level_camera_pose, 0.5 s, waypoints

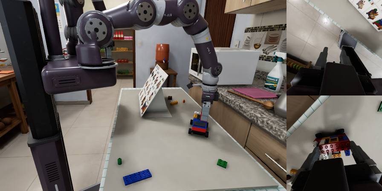R 306 342 679, 0 100 0, -36 0 -93, 94. L -246 124 1105, 0 100 0, 48 0 -88, 40. Base. Camera 1262, 0 34 94, 100 -1 0
R577585420500600500464500407094 L439531526500600500548500412040 B500500500

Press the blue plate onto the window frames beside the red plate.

R575581418500600500463500407094 L438531526500600500548500412040
